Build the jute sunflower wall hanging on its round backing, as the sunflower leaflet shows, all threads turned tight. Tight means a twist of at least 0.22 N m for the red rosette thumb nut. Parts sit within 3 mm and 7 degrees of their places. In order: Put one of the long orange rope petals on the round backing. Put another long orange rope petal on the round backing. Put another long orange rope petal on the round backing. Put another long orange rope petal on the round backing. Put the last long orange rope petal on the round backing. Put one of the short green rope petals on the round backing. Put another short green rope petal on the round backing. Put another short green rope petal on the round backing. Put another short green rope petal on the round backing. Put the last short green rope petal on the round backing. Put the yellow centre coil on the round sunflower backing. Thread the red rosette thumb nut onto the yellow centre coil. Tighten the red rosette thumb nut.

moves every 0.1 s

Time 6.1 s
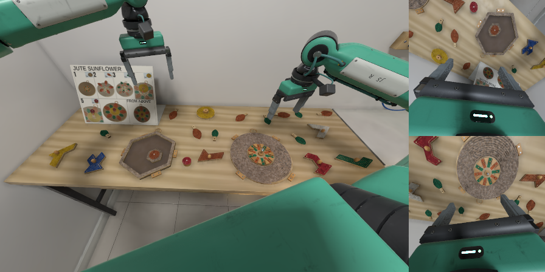C549 R575582347501600500405501468110e647547291 L457555359500600500405500469110e395514291

R499499499 L499499498
B501496496
B502486487
B503473475
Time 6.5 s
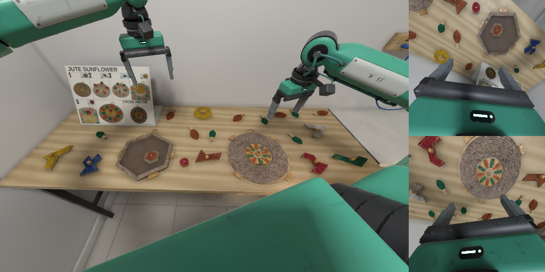C549 R576582348501600500405501468110e649547292 L458554360500600500405500468110e397514292

B504460463
R505501500 B505450453
L504499500 B506442445
B506438441
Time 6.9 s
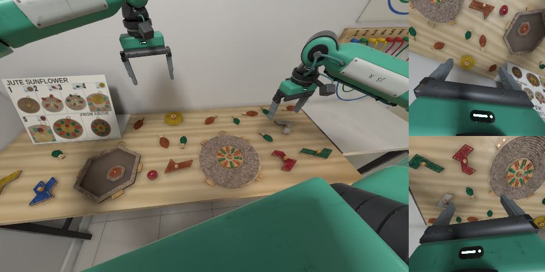C549 R575582347501600500405501468110e648547291 L458555359500600500405500469110e396514291

B506437441
B506440443
B505446448
B504455457
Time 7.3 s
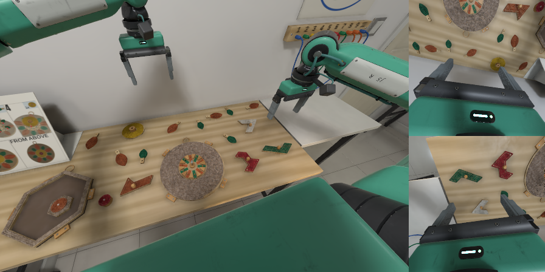C549 R575583347500600500405500468110e643547292 L457555359499600500405499469110e391514288

B504467469
B503480481
hold
R497498498
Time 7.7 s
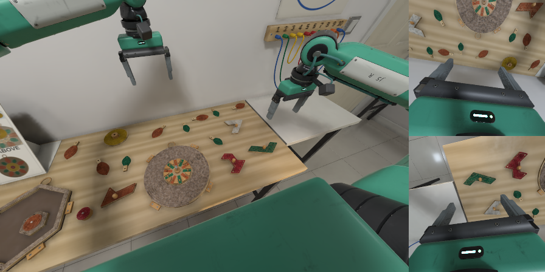C549 R574582347500600500405500468110e646547291 L456555359499600500405499468110e394514291

hold
hold
hold
hold
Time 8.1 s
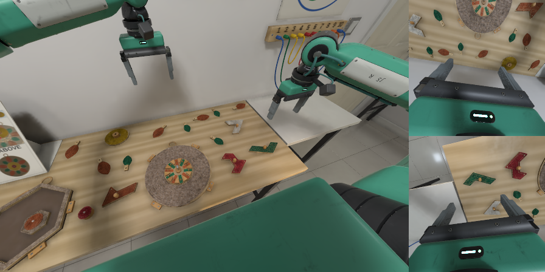C549 R575582347500600500405500468110e647547291 L457554359500600500405500469110e395514291

hold
hold
R499502506500501500460 L492503497500506499460
R499507516500503500460 L485507496499513499460
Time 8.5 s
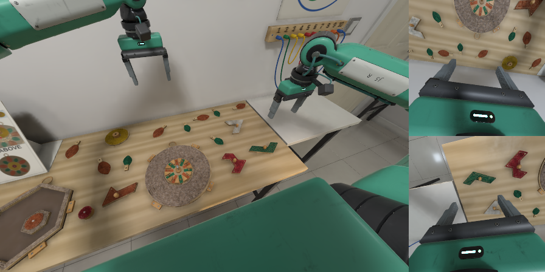C549 R575583349500600500405500469087e647547292 L455555359500600500403500474087e394515291

R497514529500509500469 L472514495498522499469
R495519540500517500500 L461520493498531500500
R494523551500529500500 L450525491498539500500e468521488
R493525558501539500500 L445528489497544501500e467522485
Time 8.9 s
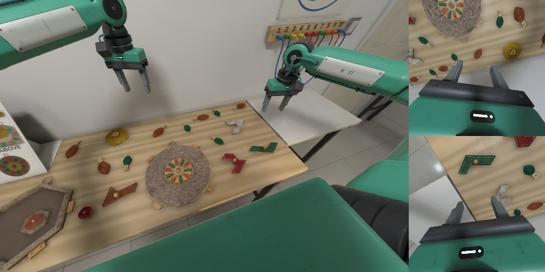C549 R574592368500600499400500500066e642541301 L438564357499600497402500521067e383522287

R492526561501546500500e470486539 L442530489497547501500e468523483
R490525561501548500500 L443530489497548502500e470523482
R489524559501546500500 L443529489497548503500e472521481
R487521558501541500500 L443529489497547503500e473520479
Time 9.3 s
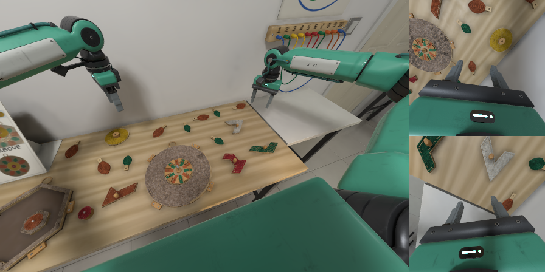C549 R570603393500600499421501561066e628535317 L415577353493600495439500579067e369532279

R486520556501535500500 L443529488498547503500e473517475
R485518554501529500500 L443529488499547504500
R486517549501521500500 L442529489500547504500
R487516543501514500500 L443529489500547504500
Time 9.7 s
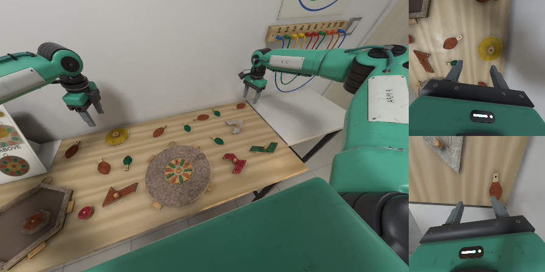C549 R565611415500600499449501586066e610536332 L391590349486599501502500600067e358539267

R489517534502508500500 L443529489501548504500e476516465
R491518525502504500500 L443529489501548504500e478515464
R494518517501502500500 L443529488502547503500e479517461
R495517512 L445529489503546503500e482519463
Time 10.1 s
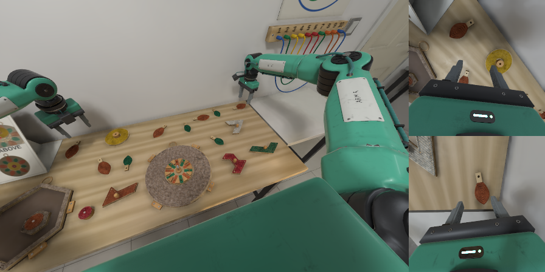C549 R562619425500600500454501589066e598542340 L367603345486598513565500576067e348546251

R497514506 L450527490503541502500e486517467
R499510503 L456525492502536502500e491514476
R500505501 L466524493502530502500e494512482
R500503500 L474524494502523501500
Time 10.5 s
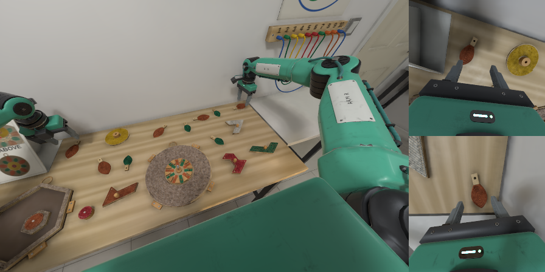C549 R561623427500600500454500589066e595545342 L350614342492597521593500536067e343552239

L481523496502516501500
L487521497501511500500
L493516498501507500500
L497511498
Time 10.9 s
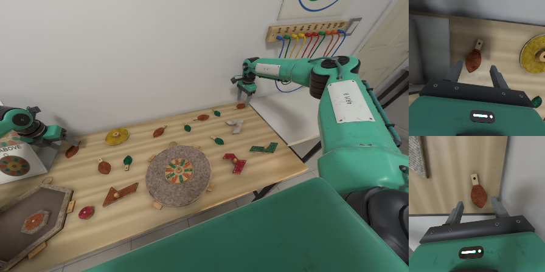C549 R561623427500600500454500589066e595545342 L345623342495597524597499522067e342556236

R501499498 L499505499
L500502499
hold
hold
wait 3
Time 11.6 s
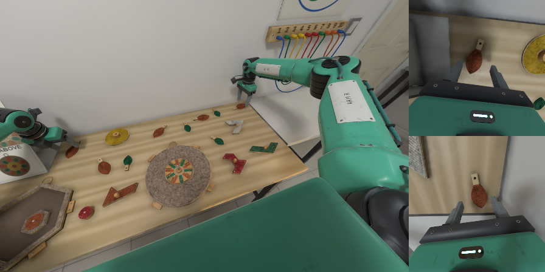C549 R561623427500600500454500589066e595545342 L345624342495597524597500522067e342557236

R501498498 L502498499
hold
hold
hold
R502503499500501500500
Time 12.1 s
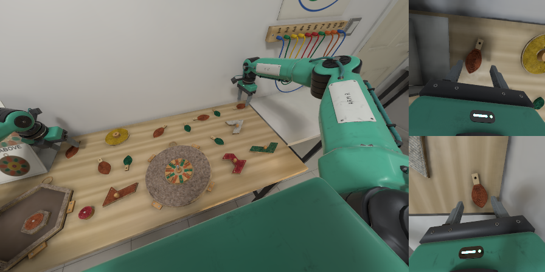C549 R561623427500600500454500589066e595545342 L345624342495597524597500522067e342557236

R503509499
R503514499500501500500
R502515499
R501513499
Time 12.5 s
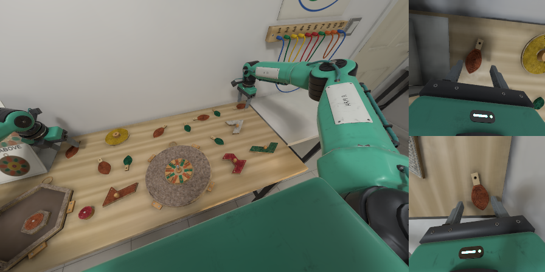C549 R562628427500600500455500589066e595548342 L345624342495597524597500522067e342557236

R501510499
R501506499
R501502499
R500500499
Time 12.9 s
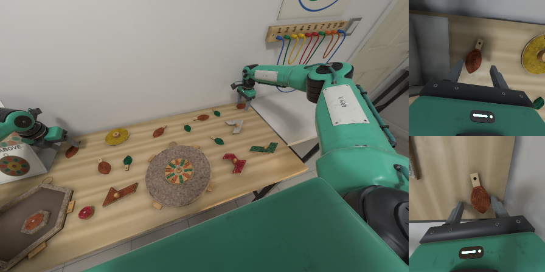C549 R562632427500600500455500589066e595549343 L345624341495597524597500522067e342557236

hold
hold
R501499499500500500471
hold
hold
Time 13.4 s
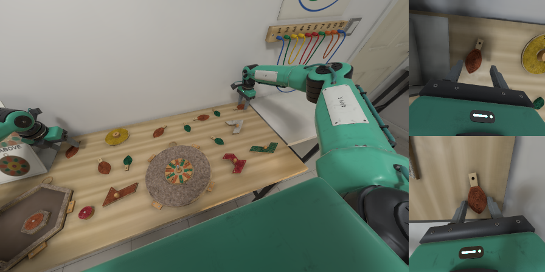C549 R562632427500600500455500589044e595549343 L345624342495597524597500522067e342557236

hold
hold
hold
R500495499
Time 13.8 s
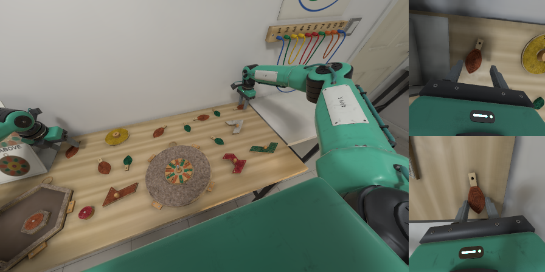C549 R562632427500600500455500589039e595549343 L345624342495597524597500522067e342557236

R500487499
R499478496500501500500
R497470492500502500500
R493468484500504500500
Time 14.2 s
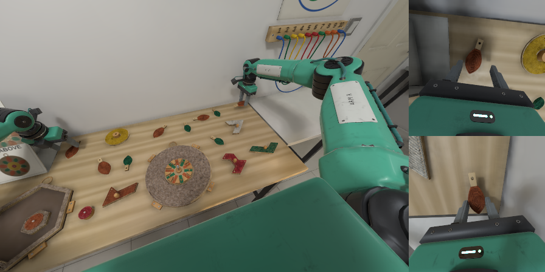C549 R561622425500600500457500590040e597545341 L345624341495597524597500522067e342557236

R488469476500505500500
R483477467500508500500e516480489
R478485458500510500500e517483488
R474492450499512501500e516485488
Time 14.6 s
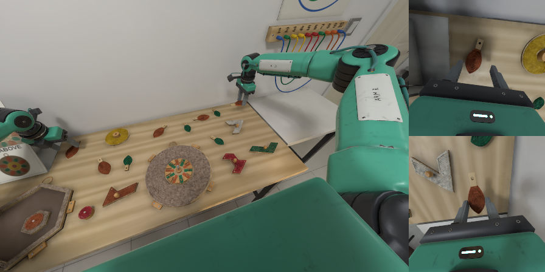C549 R553614410500600501468500595040e605537336 L345624342495597524597500522067e342557236

R471497445499513501500e516492489
R470498443499514500500e515500491
R470499443499514500500
R470499443499514500500
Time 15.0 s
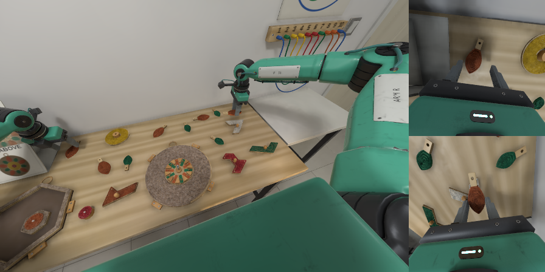C549 R541614388500600500487500599040e612534331 L345623342495597524597500522067e342557236

R470499443499514500500
R470499442499514500500
R470499442500514500500
R470499442500514500500e488490505
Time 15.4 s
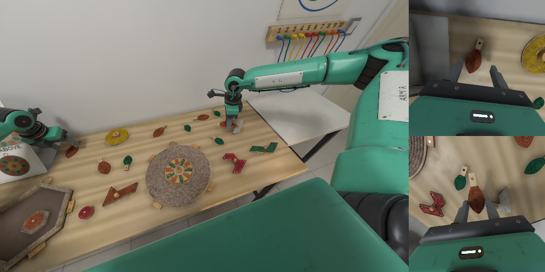C549 R528614364501600501508499600040e612532331 L345623342495597524597500522067e342557236

R470500443499513501500e484489507
R470500443499513501500
R470499443499514500500
R470499443499514500500
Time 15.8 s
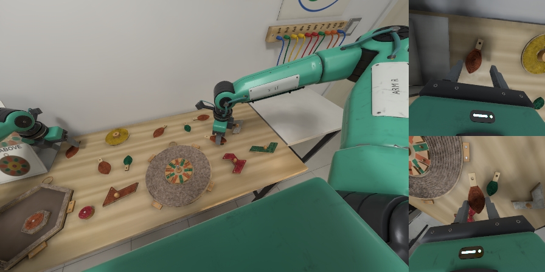C549 R515614341500600501527499596040e604528334 L345624342495597524597500522067e342557236

R470499443499514500500e463488514
R471499444499514501500e459488513
R472499445499513500500e454489513
R474501449499512500500e452492512
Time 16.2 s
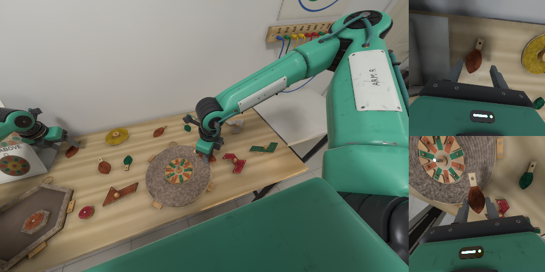C549 R502614318500600500545500589040e588522340 L345624342495597524597500522067e342557236

R477502455500511500500
R481505463500509501500
R486509471499507501500
R491513480499505500500
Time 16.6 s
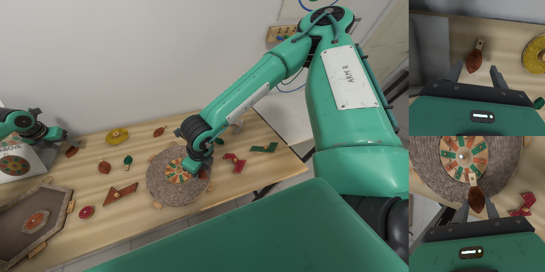C549 R495617304500600500556500583040e570521344 L345624342495597524597499523067e342557237

R494516486499503500500
R496515491500502501500
R498513494
R500508497500501500500
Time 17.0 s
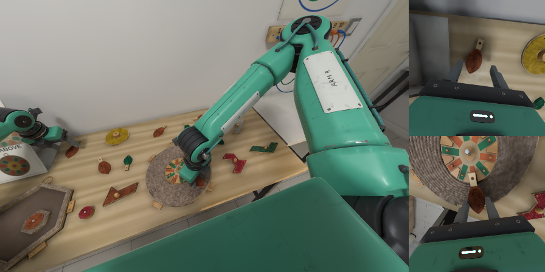C549 R493623300500600500558500581040e563525346 L345624342495597524597499522067e342557236

R500504499
hold
R501500499
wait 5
R501500501
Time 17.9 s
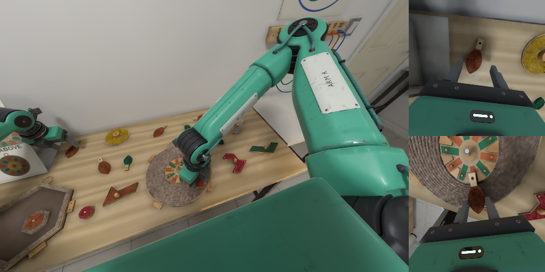C549 R493624300500600500559500581040e562526346 L345624342495597524597499522067e342557236

Re499498499
hold
R502499499
hold
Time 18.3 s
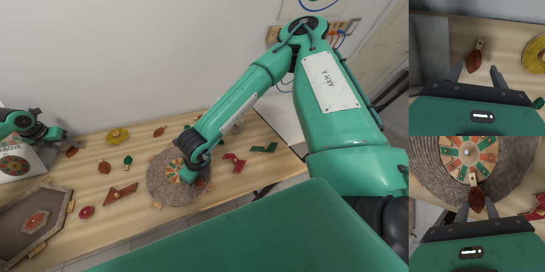C549 R493624301500600500559500581040e562525346 L345624342495597524597499522067e342557236

hold
hold
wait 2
R502502499500498500500 L501503500500502500500
R503505499500497500500 L500508501500503501500
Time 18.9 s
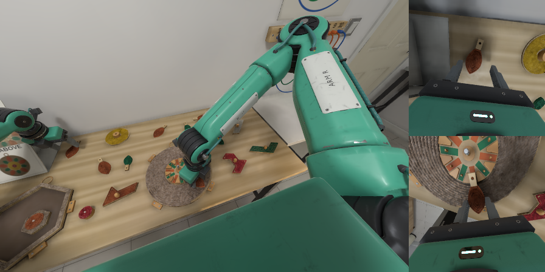C549 R493624301500600500558500581040e562525346 L345624342495597524597499522067e342557237

R503507500 L500512502500503501500
R502508500500499501500 L500513501500502500500
R501509500 L501512500
R501509499 L501509499
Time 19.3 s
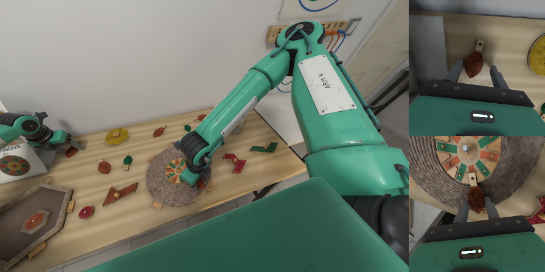C549 R494628301500600500556501583040e562528347 L345630343496597524598500519067e343559238

R501507499 L501505499
R501504499 L501502499
hold
hold
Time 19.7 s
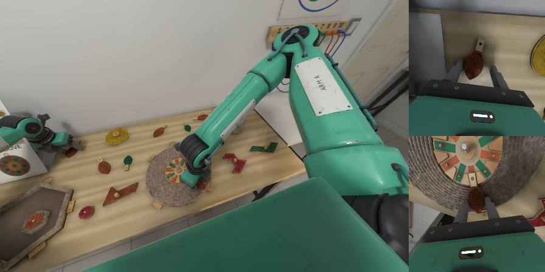C549 R494630301500600500556500583040e561530347 L345632342496597524598500519067e343560238

hold
R501499500
hold
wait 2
R501500499500500500527 L501498500500500500471
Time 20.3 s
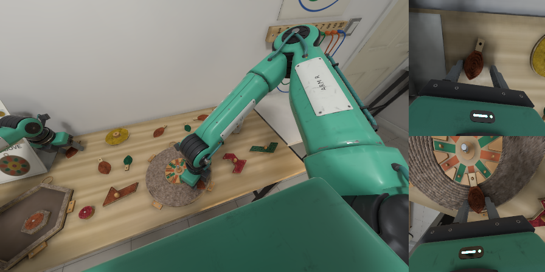C549 R494630301500600500556500583039e561530347 L345632342496597524598500519066e343560238

hold
hold
L501499499
R501499499
